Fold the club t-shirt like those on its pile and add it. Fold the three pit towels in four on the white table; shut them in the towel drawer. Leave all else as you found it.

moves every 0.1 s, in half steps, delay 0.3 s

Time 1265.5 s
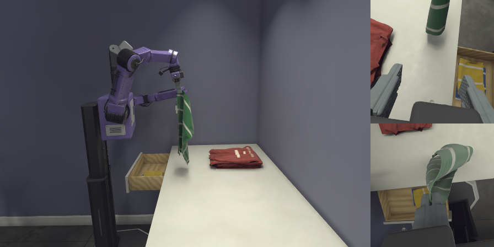C512 R491532627517598513501513401002e433484551 L492579704502571429400502500079e410555757

hold
hold
hold
hold
hold
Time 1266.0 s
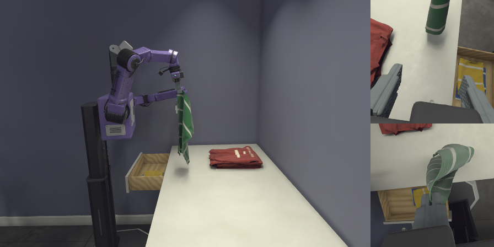C512 R491532627517598513501513401002e433484551 L492579704502571429400502500079e410555757

hold
hold
hold
hold
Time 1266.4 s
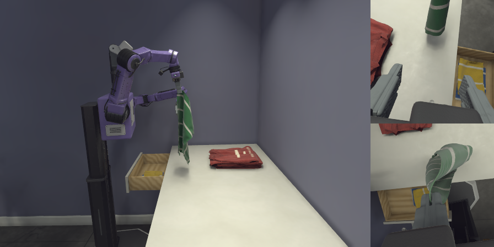C512 R491532627517598513501513401002e433484551 L492579704502571429400502500079e410555757

hold
hold
hold
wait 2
L501500485494496499500
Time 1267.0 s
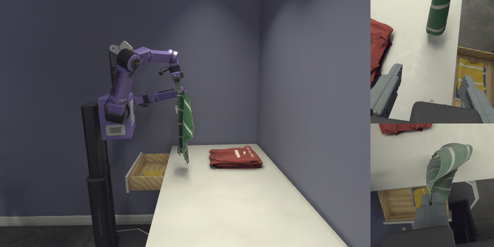C512 R491532627517598513501513401002e433484551 L492579704502571429400502500079e410555757

L502502467485494499495
L505504445477490497500
L506504429468488497496
L508504420465484498500
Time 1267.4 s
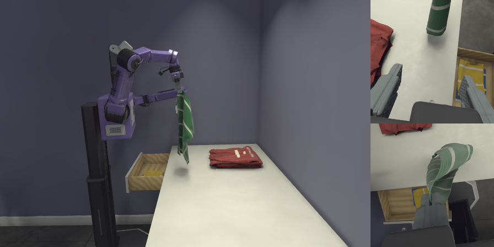C512 R491532627517598513501513401002e433484551 L492579703503569428400502499077e410555758

L507504418462484497496
L509504418462484497500
L509502418462484497496
L509502418462484497500
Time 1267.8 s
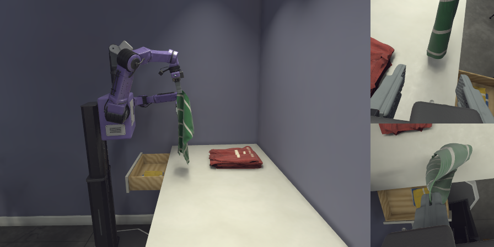C512 R491532627517598513501513401002e433484551 L494579691509556418400503491066e408556758

L508502422462484497500
L505502435468486497500
L505502452477488499500
hold
